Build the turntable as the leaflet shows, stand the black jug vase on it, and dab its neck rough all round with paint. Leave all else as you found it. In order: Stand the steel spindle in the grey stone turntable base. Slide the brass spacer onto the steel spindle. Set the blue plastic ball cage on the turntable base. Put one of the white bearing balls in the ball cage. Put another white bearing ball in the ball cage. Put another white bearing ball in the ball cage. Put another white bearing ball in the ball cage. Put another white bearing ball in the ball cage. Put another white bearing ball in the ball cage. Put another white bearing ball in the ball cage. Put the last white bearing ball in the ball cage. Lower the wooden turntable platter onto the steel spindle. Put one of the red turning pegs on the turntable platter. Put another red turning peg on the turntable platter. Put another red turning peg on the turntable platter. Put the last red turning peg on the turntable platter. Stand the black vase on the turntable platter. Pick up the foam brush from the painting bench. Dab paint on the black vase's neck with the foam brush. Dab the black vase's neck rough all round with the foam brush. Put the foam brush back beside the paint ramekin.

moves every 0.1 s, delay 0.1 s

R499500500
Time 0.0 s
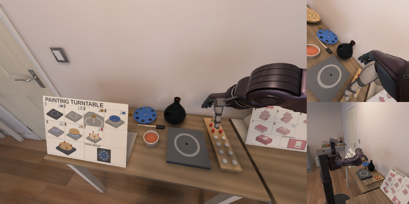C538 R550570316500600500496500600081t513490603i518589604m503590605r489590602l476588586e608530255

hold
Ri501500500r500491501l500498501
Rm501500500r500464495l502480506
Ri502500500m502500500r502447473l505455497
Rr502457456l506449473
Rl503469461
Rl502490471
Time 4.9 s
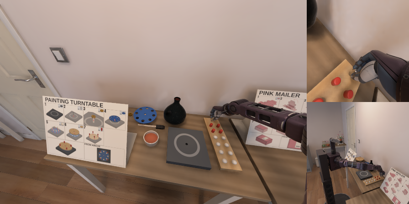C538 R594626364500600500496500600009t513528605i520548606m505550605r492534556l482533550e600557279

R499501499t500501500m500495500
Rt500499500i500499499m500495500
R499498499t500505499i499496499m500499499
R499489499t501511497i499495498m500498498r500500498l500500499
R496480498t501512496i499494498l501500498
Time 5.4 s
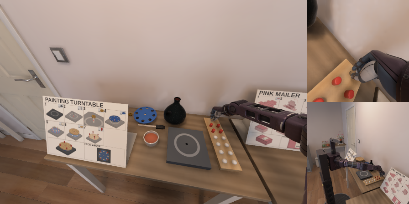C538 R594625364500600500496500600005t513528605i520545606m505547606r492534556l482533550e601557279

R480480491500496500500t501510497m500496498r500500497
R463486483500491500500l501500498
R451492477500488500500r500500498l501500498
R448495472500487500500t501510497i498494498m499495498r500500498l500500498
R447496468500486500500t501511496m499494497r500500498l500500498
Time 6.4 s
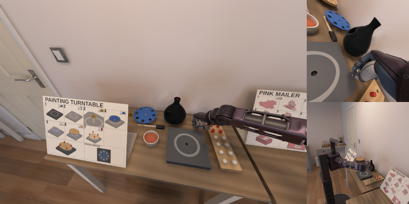C538 R553617336501600501458499591003t513530604i520544605m505547605r492533549l482534544e607553269

R469501461499489500500e503499494
R477506468499492500500
R486509480499495500500m500494497r500501499l500501499
R493511491
hold
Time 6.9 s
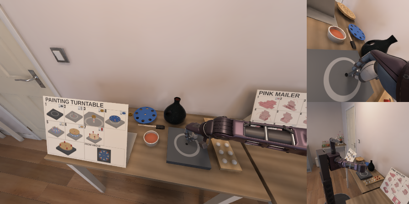C538 R543620323501600500447500585003t513530604i520544605m505547605r492535548l482535543e608555267

hold
R499500499t501512496i498494498r499501499
R499500499
hold
Rt501508498i499495498m500496498
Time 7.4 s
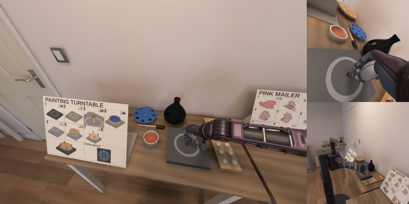C538 R543621323500600500447500585003t513530604i520544606m505547605r491536547l482535543e608555268

hold
hold
hold
R499500500
R499500501
hold
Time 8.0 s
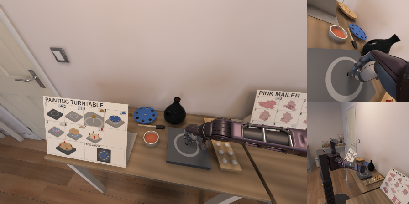C538 R543621323500600500447500585003t513530605i521544605m505547605r491536547l482535543e608555268

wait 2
R499500499
R498500498
R498501498
R499503499
R499505500
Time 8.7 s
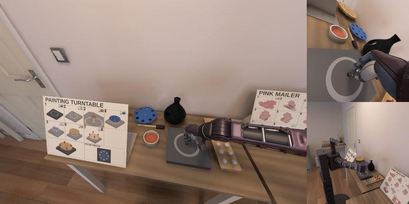C538 R542621322500600500447500585003t513530605i521544605m505547605r491536547l482535543e608555268

R499506500
R499506499
R499506499
R499505500
R499505500
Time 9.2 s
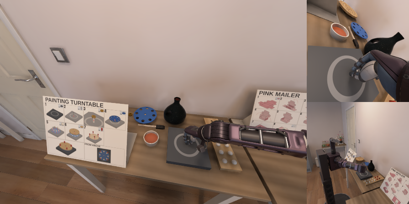C538 R542625322500600500447500585003t513530605i521544605m505547605r491536547l482535543e607557269

R499506500
R499506499
R499505499
R499503500
R499499500t501511496i498495498m500495497
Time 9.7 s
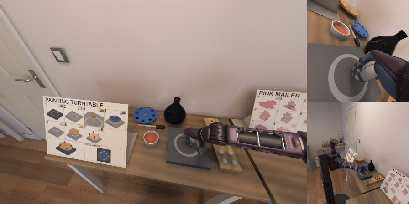C538 R542627323500600500447500585003t513530605i521544605m505547605r491536547l482535543e607558269

hold
hold
Ri498494498m500494497
R499500499
hold
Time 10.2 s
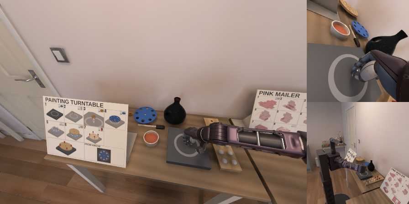C538 R542627323500600500447500585003t513530604i521544606m505548605r491536547l482535543e607558269

Rt501509497i498495498m500495498
R499500500500499500500t500504499i499498499m500498499
R499500500500497500500t500499500i500501500m500501500
Rt500497500i500503500m500503500
R499498500t500496500i500505500m500505500
